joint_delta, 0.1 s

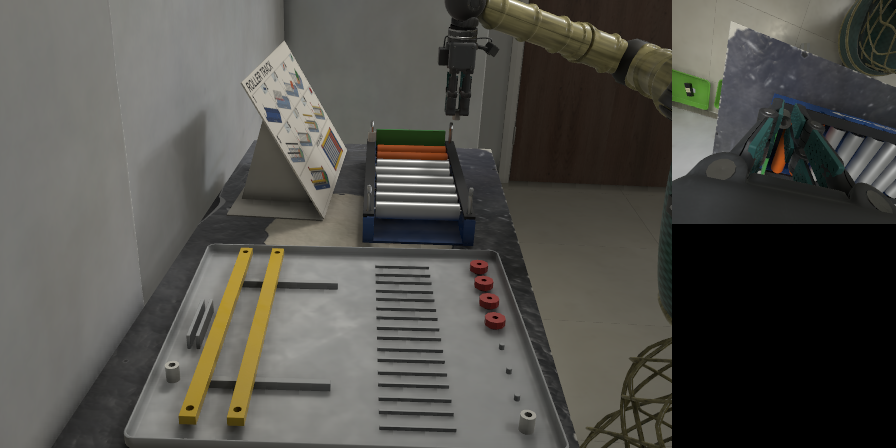R joints 118 105 80 123 -86 -109 -156, 427 -615 903, 0 0 -100, 7 100 0, 13. Torso joints 481. Base. Camera 720 989 1335, -1 -91 -41, -100 1 1

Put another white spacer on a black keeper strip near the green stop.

R495495490493492514497487 B500500500
